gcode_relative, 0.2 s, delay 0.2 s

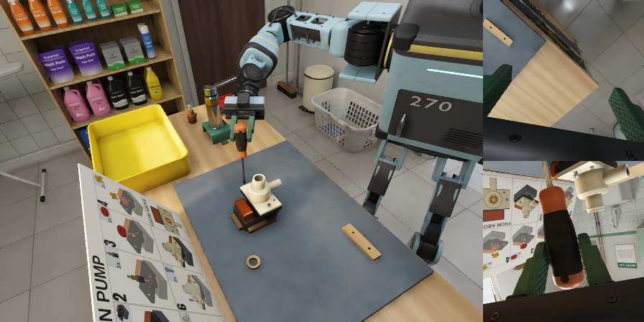R 417 -446 176, 86 39 -33, -42 91 -1, 34. L 418 111 359, 0 0 -100, 0 100 0, 110. Base. Camera 909 -84 620, -60 -45 -66, -54 84 -8

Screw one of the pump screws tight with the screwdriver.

T1 G91 G1 X1.4 Y1.2 Z-0.1 A-3.0 B6.4 C-0.1 S30.6
